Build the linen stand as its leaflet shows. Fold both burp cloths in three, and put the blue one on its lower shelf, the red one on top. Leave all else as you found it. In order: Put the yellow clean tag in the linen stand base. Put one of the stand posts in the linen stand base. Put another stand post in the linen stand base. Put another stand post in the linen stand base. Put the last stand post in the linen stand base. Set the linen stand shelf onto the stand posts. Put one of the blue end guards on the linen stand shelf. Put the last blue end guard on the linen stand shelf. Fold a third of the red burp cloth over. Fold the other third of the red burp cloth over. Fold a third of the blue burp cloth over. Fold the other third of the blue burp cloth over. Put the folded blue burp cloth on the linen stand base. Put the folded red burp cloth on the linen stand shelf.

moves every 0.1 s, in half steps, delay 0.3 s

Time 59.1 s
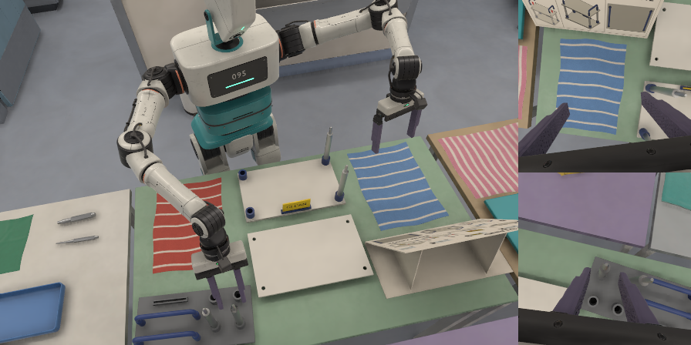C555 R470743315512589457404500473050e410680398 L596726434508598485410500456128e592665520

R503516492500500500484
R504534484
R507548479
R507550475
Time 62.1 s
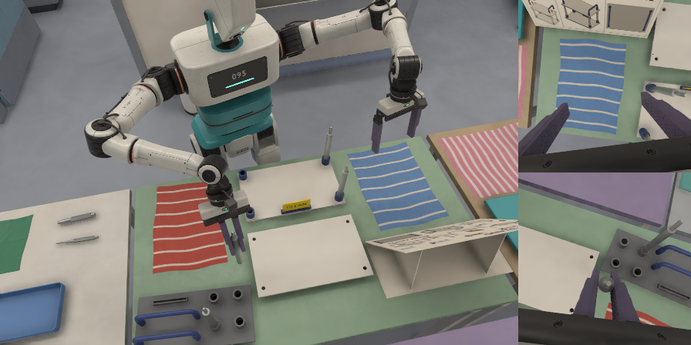C555 R473740356517589457407499463019e389670403 L596726434508599485410500456128e592665520

R515498603502490500500
R517498603502490500500
R515498603502490500500
R515508593502490500500e526482499
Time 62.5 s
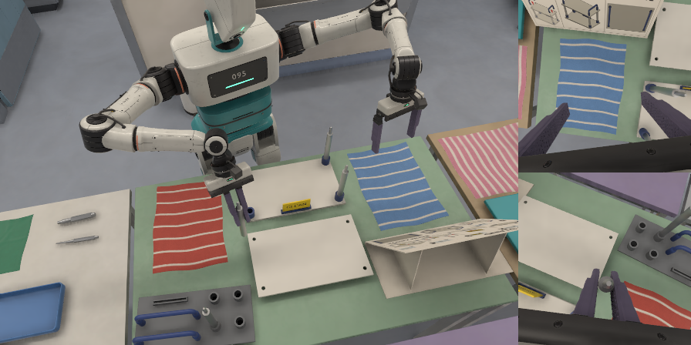C555 R476739379520589458410500456019e388667404 L596726434508599485410500456128e592665520

R513522576502492500500e531492496
R508536545502494500500e525510491
R502544516e515518492
R500532504e507514495
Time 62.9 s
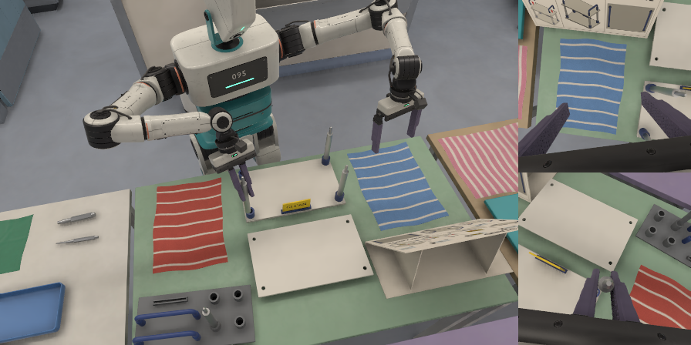C555 R479741399523589460413500450019e394665403 L596726435508598485410500456128e592665520

hold
R500500500
hold
hold
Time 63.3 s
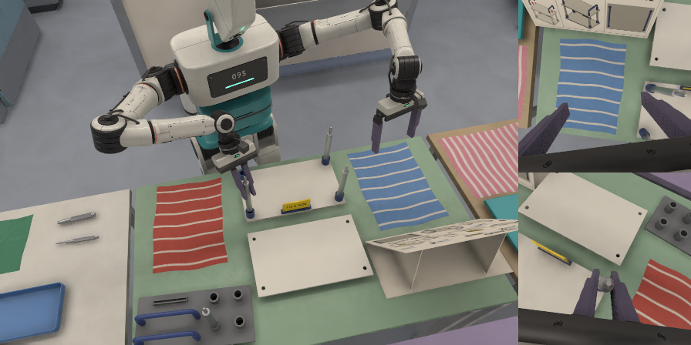C555 R479747402523589461414500449019e396667402 L596726434508598485410500456128e592665520

hold
R500502500
R500506500
R500510498500500502500
R500510498
R500510500
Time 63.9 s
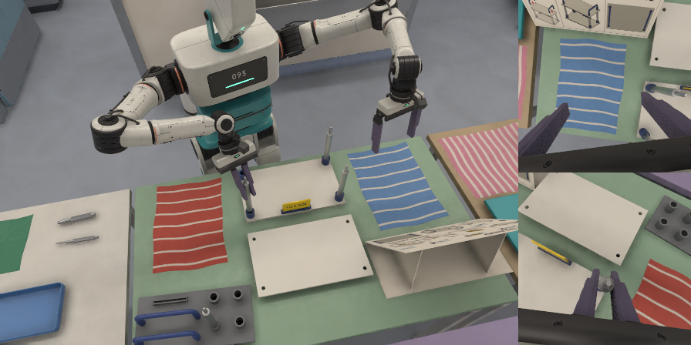C555 R479748401523589461414500449019e396668402 L596726434508598485410500456128e592665520

R500510502
R500510500
R500510500
R500510500
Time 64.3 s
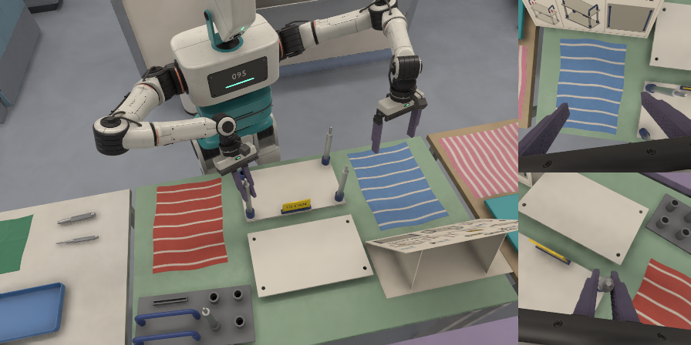C555 R479750401523589461414499449019e397669401 L596726434508598485410500456128e592665520

R500510500
R500510500
R500510500
R500510500
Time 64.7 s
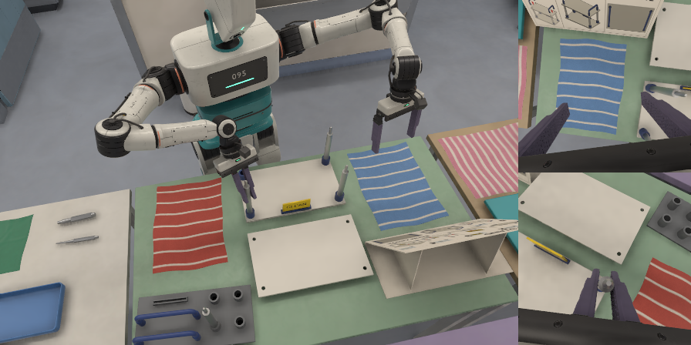C555 R479753401523589461414499449019e397670401 L596726434508598485410500456128e592665520

R500510500
R500510500
R500510500
R500508500
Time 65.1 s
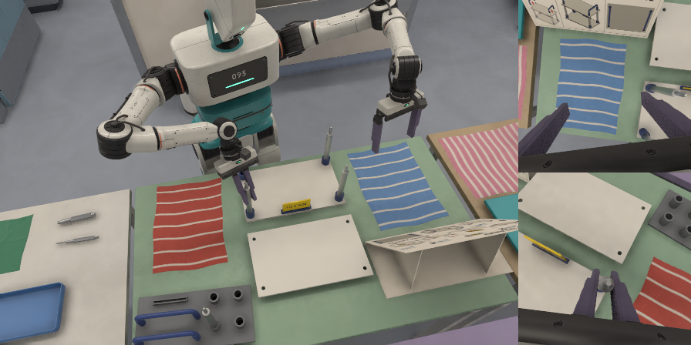C555 R480755401523589461414499449019e398672400 L596726434508598485410500456128e592665520

R500504500
hold
hold
R500502500500500500521
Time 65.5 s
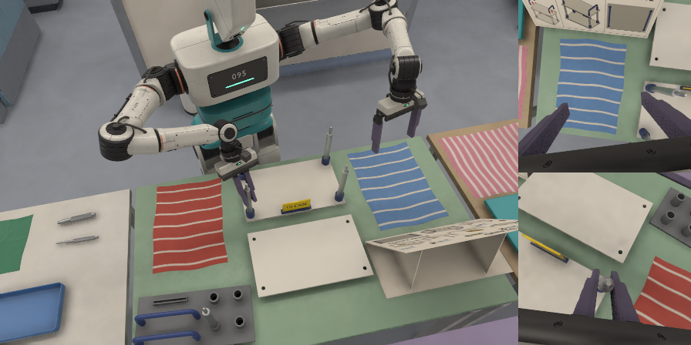C555 R480757401523589461414499449019e399673400 L596726434508598485410500456128e592665520

hold
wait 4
R498488504
R493462509
R490434515
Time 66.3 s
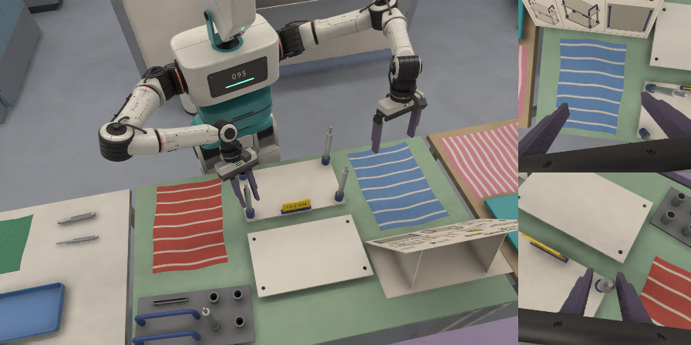C555 R480757401523589461414499449040e399673400 L596726434508598485410500456128e592665520

R489410521
R488398515500500500510
R488396499500502500500e470448529
R486414468502506500500
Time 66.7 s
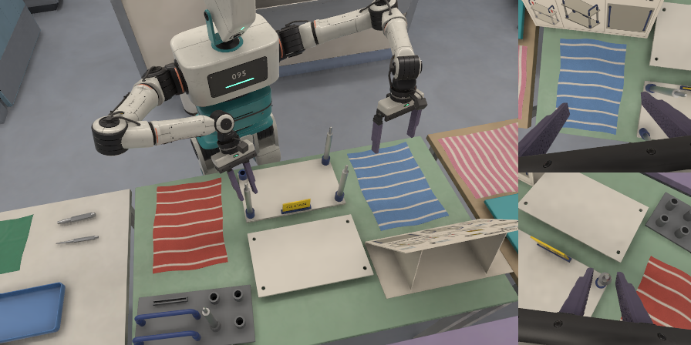C555 R478743404523589461414499449040e395666403 L596726434508598485410500456128e592665520

R479450429504510502500
R472478402504514502500
R469492393502516500500
R469494395502516500500
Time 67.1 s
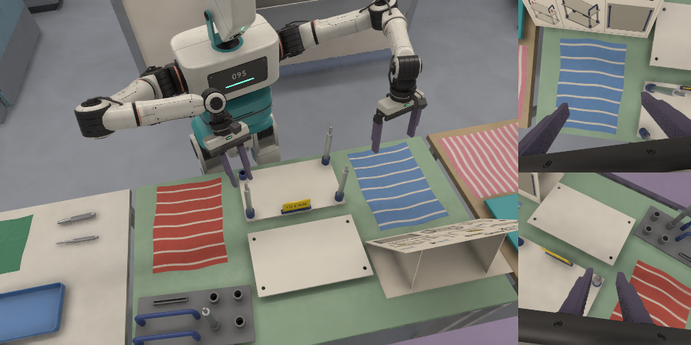C555 R474725397521590461412500452050e387660407 L596726435508598484410500456128e592665520

R469496395502516500500
R469500393502516502500e496508498
R469502393500516502500e504504497
R469500393500516500500
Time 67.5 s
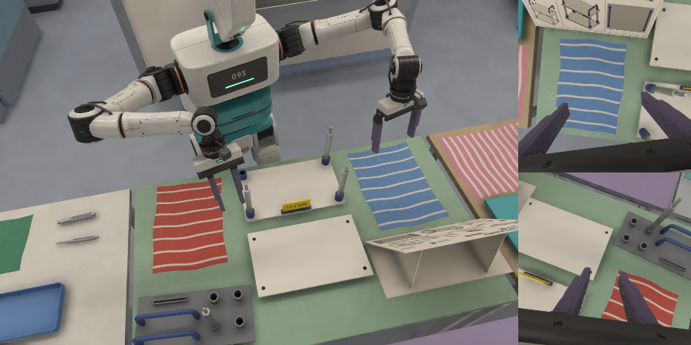C555 R468724374516591462407501463050e382664407 L596726435508598484410500456128e592665520

R469502393500516500500
R469502393500516502500
R471502394502514502500
R471504394502514500500
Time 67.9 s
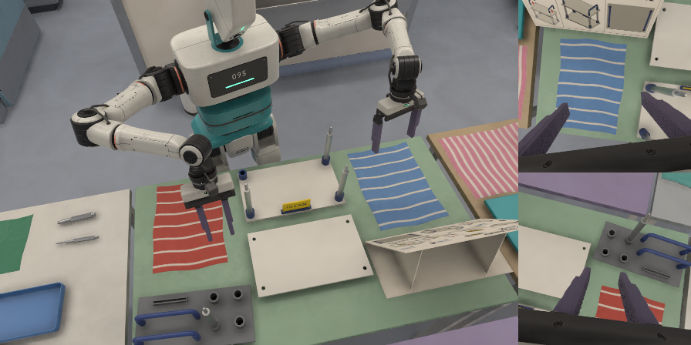C555 R461724350511592462403501475050e384666405 L596726435508598485410500456128e592665520

R471508396500516500500
R478526404498514500500
R487558424498508502500
R495578445498504502500
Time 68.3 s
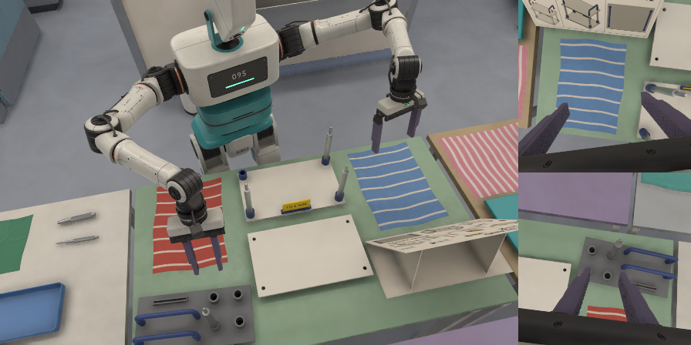C555 R454726327505593464401500486050e395669402 L596726434508598485410500456128e592665520

R500574466
R504552482
R503524492
R502506498
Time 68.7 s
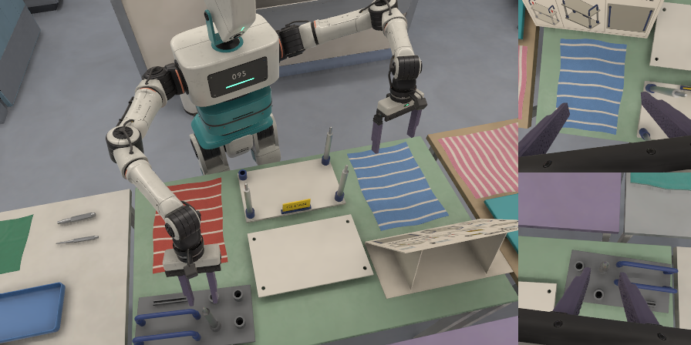C555 R452740314504593464401500490050e404678399 L596726434508598485410500456128e592665520

hold
hold
R501516494500500500484
R502536486
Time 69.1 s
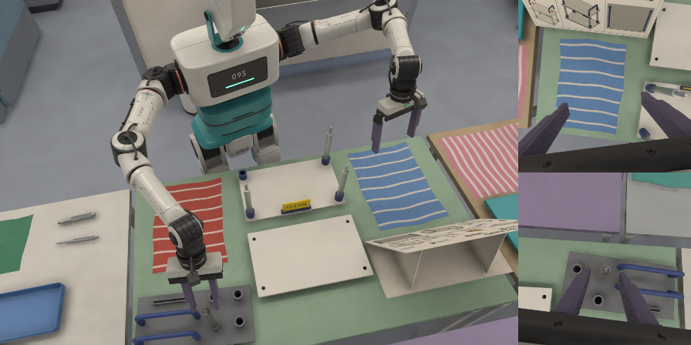C555 R452743313504593463401500490050e405679398 L596726434508598485410500456128e592665520

R504550480
R505552478
R502548482
R500540484
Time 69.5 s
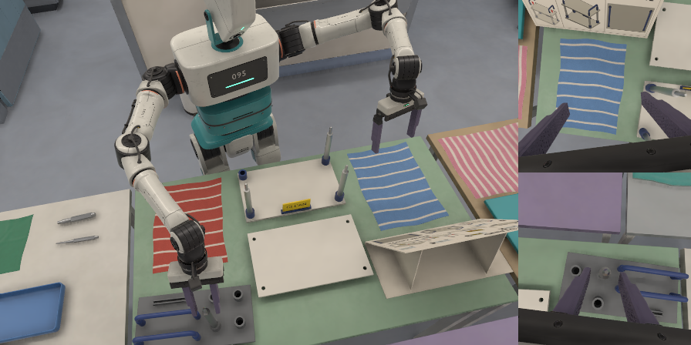C555 R452750310504593463401500490049e409683398 L596726434508598485410500456128e592665520

R501524490
hold
hold
R498498500498500500466
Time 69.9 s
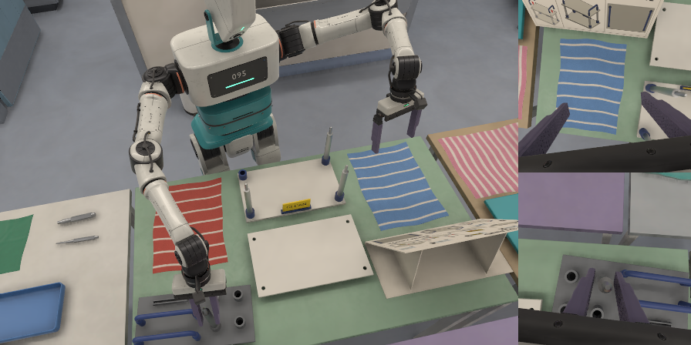C555 R453758307504593463401500490034e414689398 L596726434508598485410500456128e592665520

hold
hold
hold
hold
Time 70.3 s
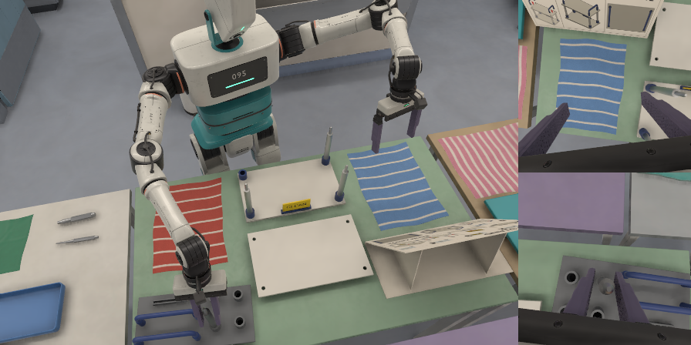C555 R453758307504592462401500490034e413689398 L596726434508598485410500456128e592665520

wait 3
R500474500
R500446504
R497430524
R492432547e435442506
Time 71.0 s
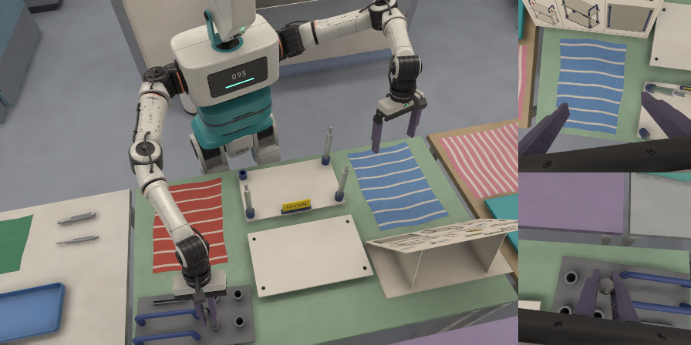C555 R453758307504593462401500490019e413688398 L596726434508598485410500456128e592665520

R487452571502502500500e418448514
R485474589502506498500
R486488599502512498500
R485494605504518500500
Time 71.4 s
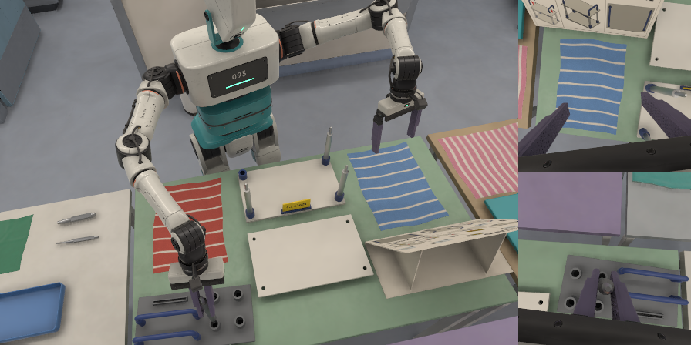C555 R452744314503592461401499490019e400677399 L596726434508599485410500456128e592665520

R489498607504524500500
R489500607502528500500
R489500607502530500500
R489498607502530500500
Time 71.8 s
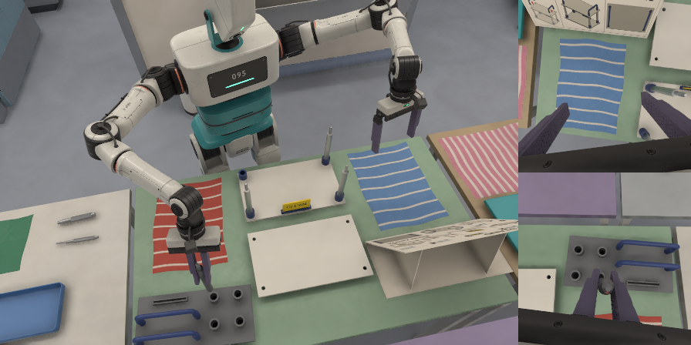C555 R448741336500592462400500501019e385672403 L596726434508599485410500456128e592665520

R489498607502528500500e487484510
R489498607502528500500e493482509
R489500607502530500500e497484506
R489500607502530500500
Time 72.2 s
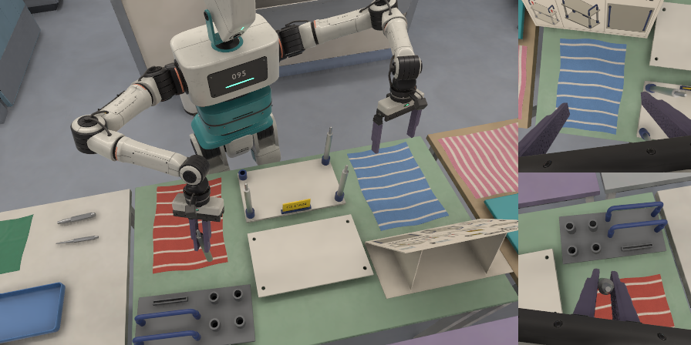C555 R446741359492592462402500522019e379669406 L596726434508599485410500456128e592665520

R492498608504530500500
R496498608504530500500
R504498609502530500500
R513500608502530500500e558474489
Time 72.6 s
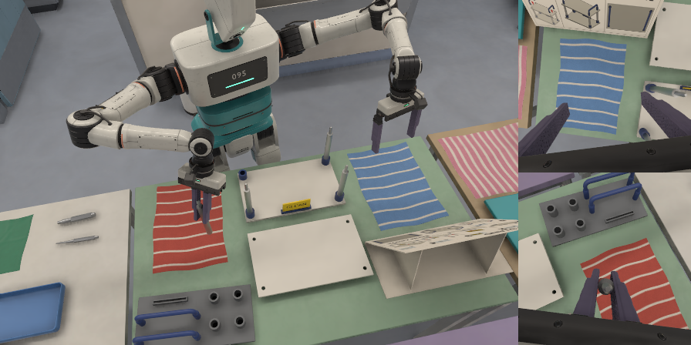C555 R443740383484592465410501543019e380666407 L596726434508599485410500456128e592665520

R525500604502530500500e578468490 L500500500
R536498601502530500500e594470492
R546498599502530500500e605474495
R554498596502528500500e613478502
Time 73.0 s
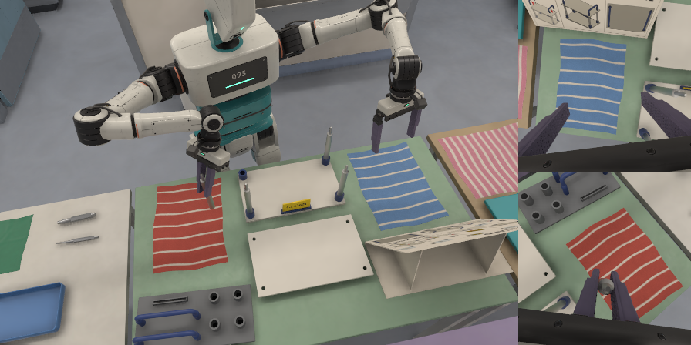C555 R444740406477592470421500562019e392661405 L596726434508598485410500456128e592665520

R561498592502528498500e614482510
R563500591502528498500e609486518
R558508582502526498500e600494523
R552520571502522498500
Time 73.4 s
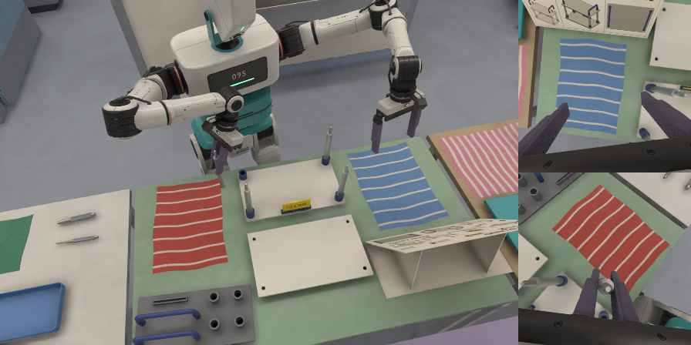C555 R455739427470592475436500577019e417656406 L596726434508599485410500456128e592665520

R532536546502514498500
R512546520
R502534502
hold
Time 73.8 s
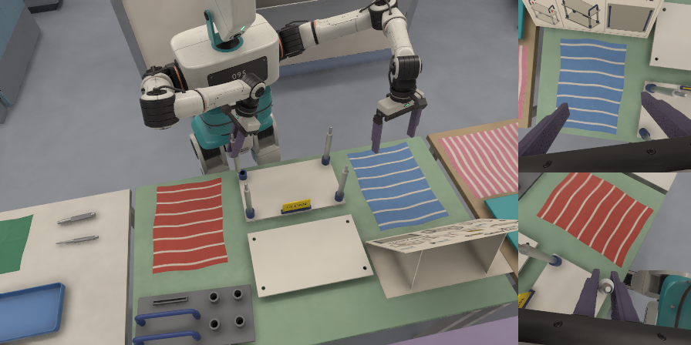C555 R466742444467592481451500587019e435656410 L596726434508598485410500456128e592665520

R502502502500500500500
hold
R500500500
R500502498
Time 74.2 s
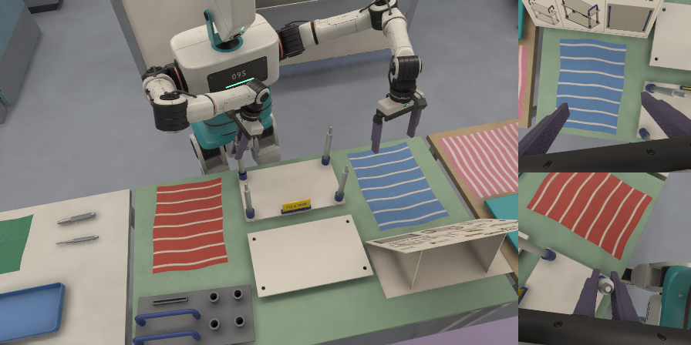C555 R467748445467593482452500588019e437659410 L596726434508598485410500456128e592665520

R500506498
R502510500500500502500
R502510502
R500510500
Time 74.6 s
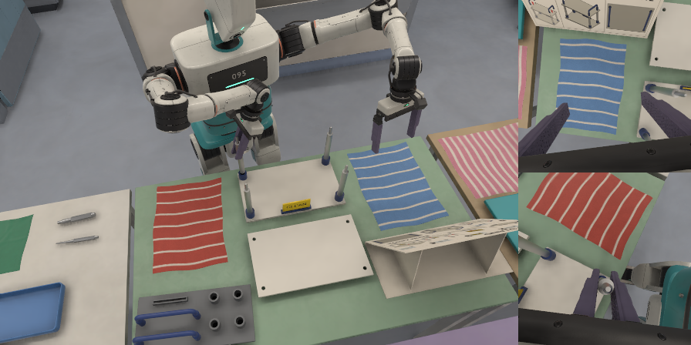C555 R467748445467593482452500588019e437659410 L596726434508598485410500456128e592665520

R500510500
R500510500
R500510500
R500510500
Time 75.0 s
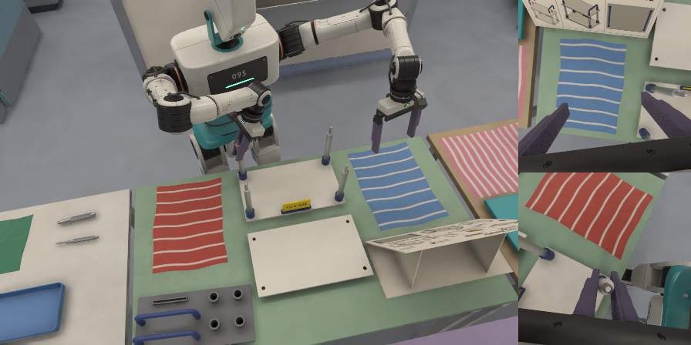C555 R467751445466592482452500588019e439661410 L596726434508598485410500456128e592665520

R500510500
R500510500
R500510500
R500510500
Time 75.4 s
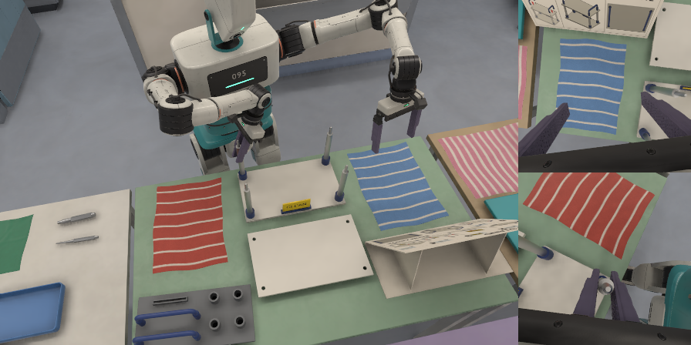C555 R467753445466592482452500588019e439662409 L596726434508598485410500456128e592665520

R500510500
R500510500
R500508500
R500506500
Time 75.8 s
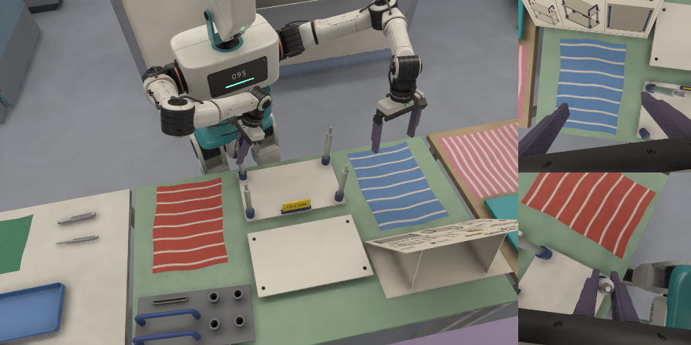C555 R467756445466592482452500588019e440663409 L596726434508598485410500456128e592665520

R500504500
hold
hold
R500500500
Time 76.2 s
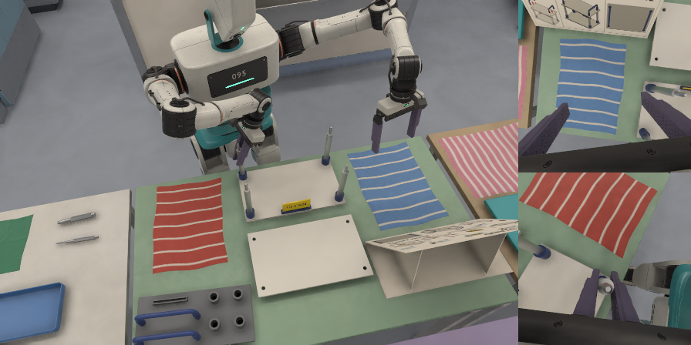C555 R467757445466592482452500588019e441664409 L596726434508598485410500456128e592665520

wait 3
R500500500500500500521 L482498480498504502500
R502496500 L463496459496508503500
R506474503 L445494439495510505500
R511446505 L433494427495510505500
R517420508 L429494423493512505500e478482437
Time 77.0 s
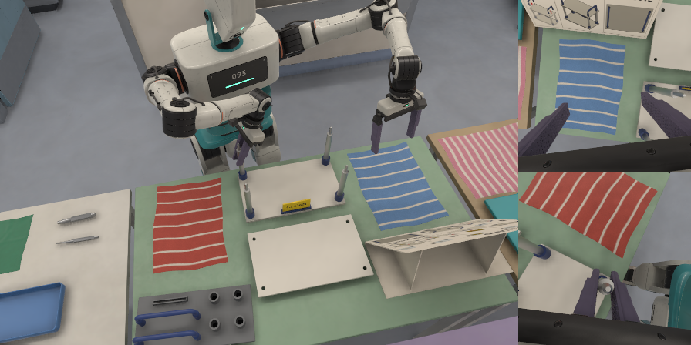C555 R467757445466592482452500588019e441664409 L593725431507598483409499458128e592664517

R517402508500500500540 L429492423493514507500e475484438
R514396498500496500540 L429492423493512507500
R513404479500490500540 L427494420491512507500
R514436451498478498540 L430502419491512507500
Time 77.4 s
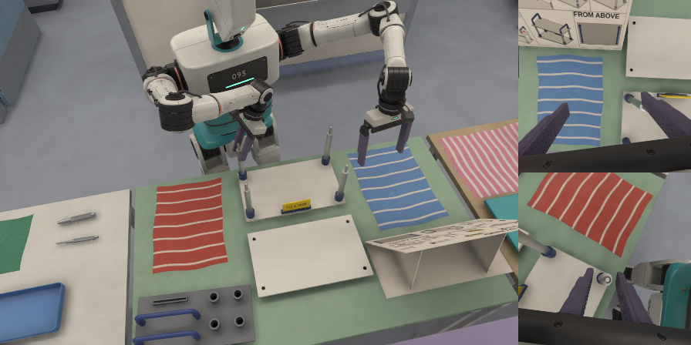C555 R470743446467592482452500588051e438656412 L579724415501598479406494466128e587660502

R517470430496468498527e466484498 L435512421493512507500
R520490418496464498500e464482499 L443532424493510505500
R523494416497462496500e463496493 L455552428494508503500
R522494418497462496500e464510485 L470570438496506503500
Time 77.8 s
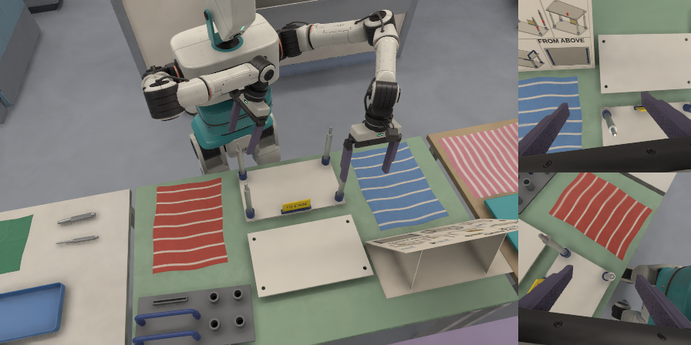C555 R473726439471593477441502581128e431650412 L563724398493597475404487476128e580661487

R520496420497464496500 L484584450496504501500
R522496420495464495500 L499594460
R522496420495462495500 L506598468498500500500e486548470
R522496420497462496500 L508598471e482550469
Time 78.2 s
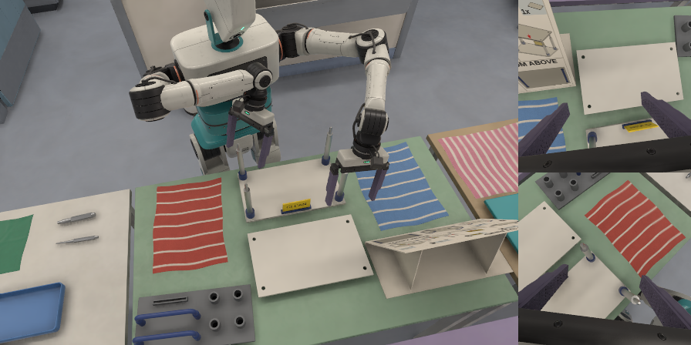C555 R478724421481593469421505561128e423651409 L554736383489596473403484482128e574670474

R522494420497464496500 L506596470e478558467
R522494420495464495500 L505582474e477550473
R524496422495462495500 L506560483
R522500422497462496500 L503530490
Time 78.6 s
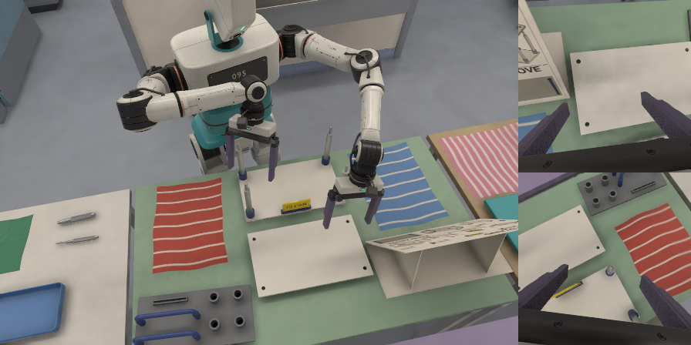C555 R483723403495593463407509536128e414655406 L555758375489595472403483483128e569682467

R522508418497464496500
R525524416497464496500
R525540416497466496500 L502500500
R520562424497474496500
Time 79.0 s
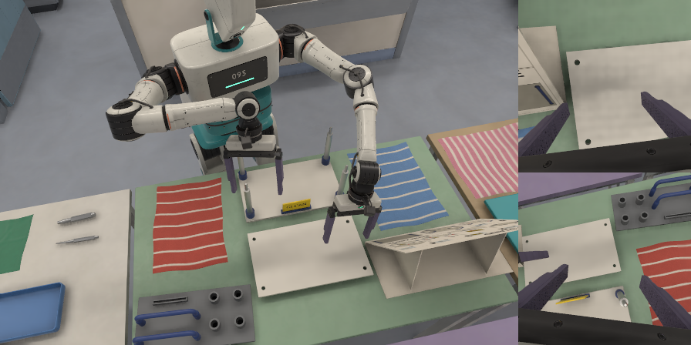C555 R488723385509592461401513508128e407661403 L556769372489595472403483482128e567687464

R514582435497482496500
R512596449498490498500
R509604463
R508606469
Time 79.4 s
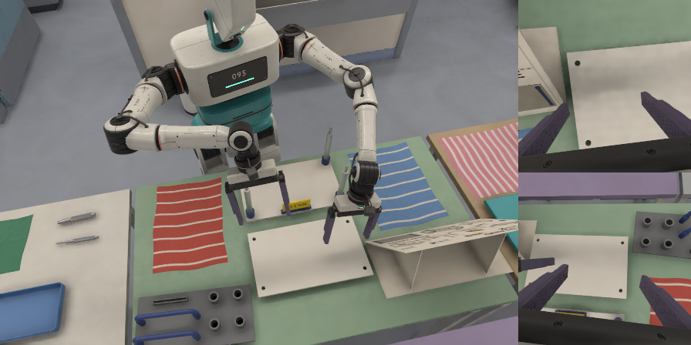C555 R493734368520591463402515486128e405672400 L556769372489595472403483482128e567687464

R508602471498500498500
R505588476
R504568482
R503536490
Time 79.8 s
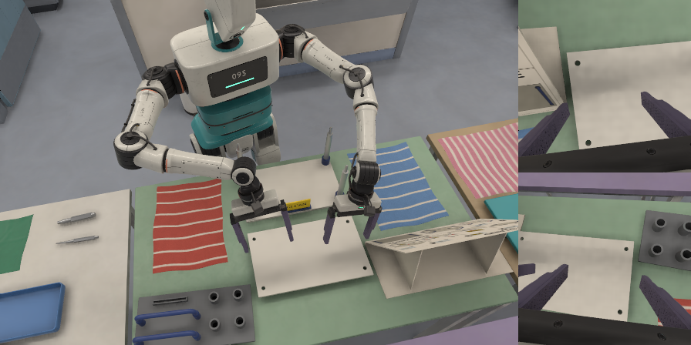C555 R495757359521590463403516483128e408684398 L556769372489595472403483482128e567687464

R500510498
R500500502500500500500
hold
R502502500 L500502500
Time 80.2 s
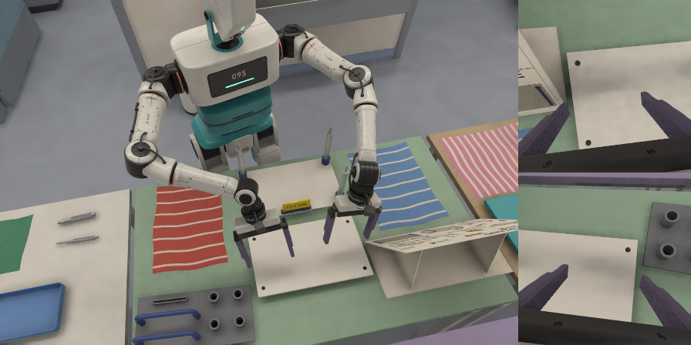C555 R496769355522590462403516483128e410689398 L556769372489595472403483482128e567687464

R502514498 L500516502
R502530498 L500530504
R502538496 L500538504
R500540496 L498540504
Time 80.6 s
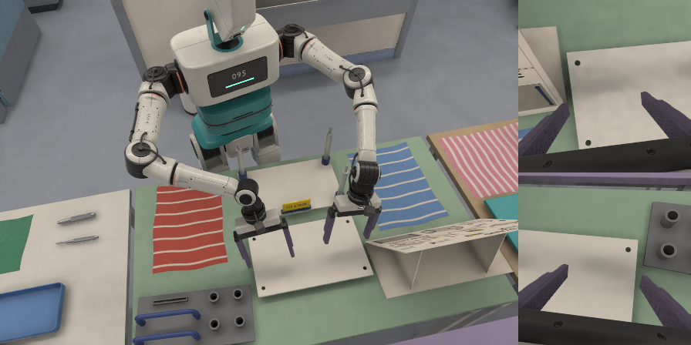C555 R496770355522590463403516483128e410690398 L556770372489595471403483482128e567688464

R500538496 L498538504
R500534498 L500534504
R500520498 L500520502
hold
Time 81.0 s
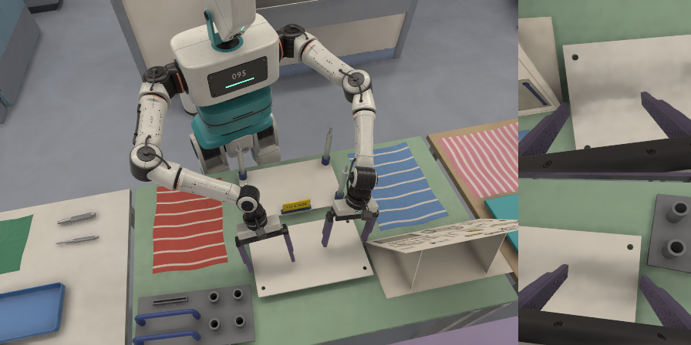C555 R496779354522590463403516483128e412694398 L555779373489595472403483482128e567692464

R500500500
hold
R502500500
R506500503 L496500500
R510500503 L490500497
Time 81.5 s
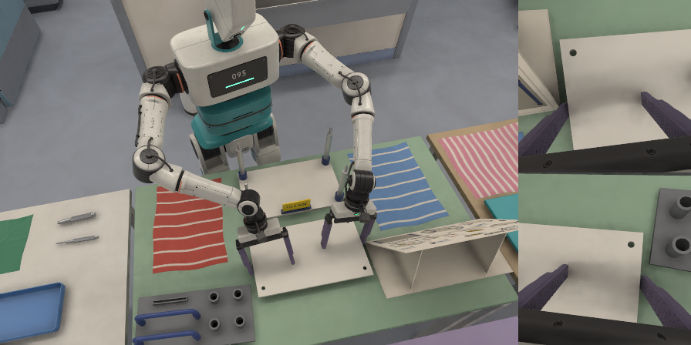C555 R496781354522590462403516483128e413696398 L555781373489595472403483482128e566694464

R512500503 L486500496
R516498504 L484500496
R520498504 L480498496
R519494506 L476494495
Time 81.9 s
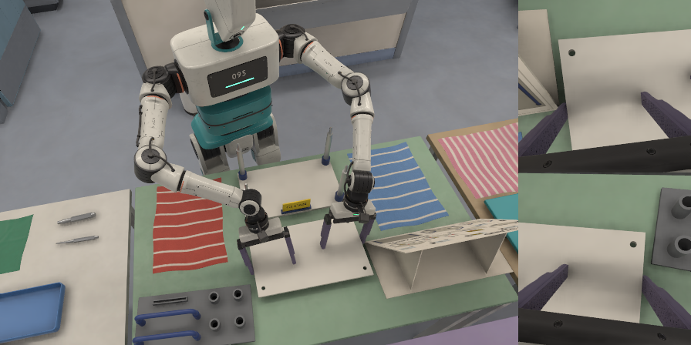C555 R497781354521590462403515483128e414696398 L555781373490595472403484482128e566694463

R521478509 L474478495
R521456511 L472454497
R522426517 L470426500
R519406523 L469406506
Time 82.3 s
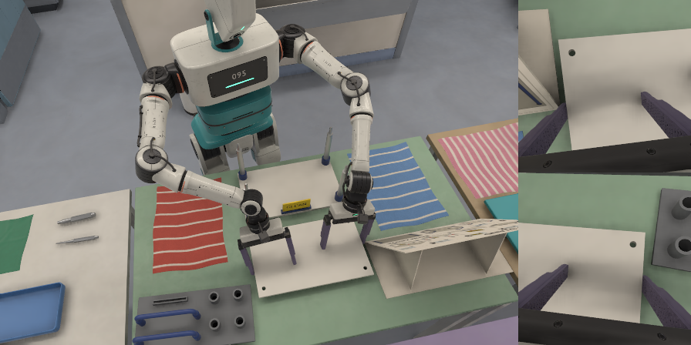C555 R497780354520590462403515483128e415695398 L555780373491596472403486481128e566693463

R521396525 L469396508
R521392527 L468394510
R519392527 L468392510
R519392527 L468392510
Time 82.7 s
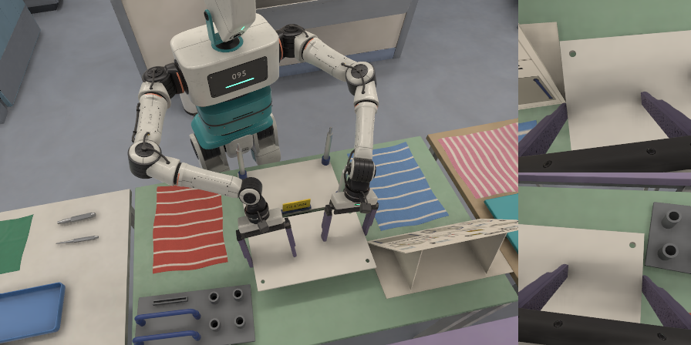C555 R497763356520590462402515483128e412687398 L555763375492596472403486481128e570682467

R519392529 L468392512
R518394534 L467394518
R514406552 L465406538
R509422572 L462422558
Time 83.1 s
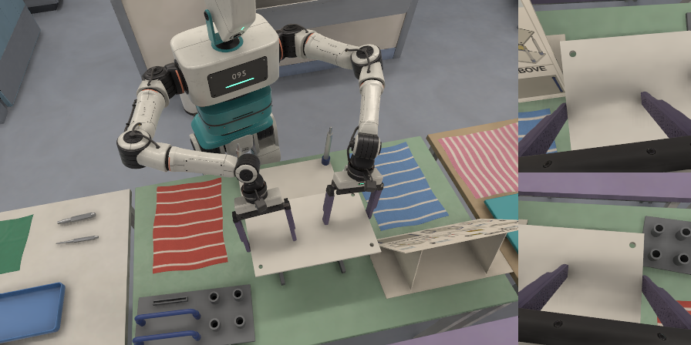C555 R496741360520590462402514483128e409676399 L554741379491596472403486481128e572671472

R505448591 L462448578
R503472605 L460472590
R502488609 L460488596
R502492609 L459492598
